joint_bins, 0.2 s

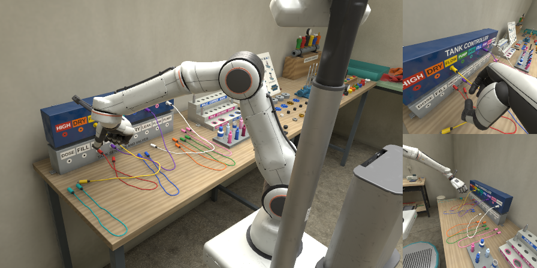R joints -34 20 98 -69 61 119, 694 248 152, 41 22 -88, 47 -88 0, 5, tips 25 47 154, 25 86 157, 9 62 105, -14 57 94, -30 55 85. Torso joints 474. Base. Camera -294 652 746, 66 -60 -46, -65 -76 6

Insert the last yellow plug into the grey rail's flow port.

127 123 150 123 92 144 9 128 128 128 128 128 128 128 128 128 128 128 128 128 128 128 128 128 128 128
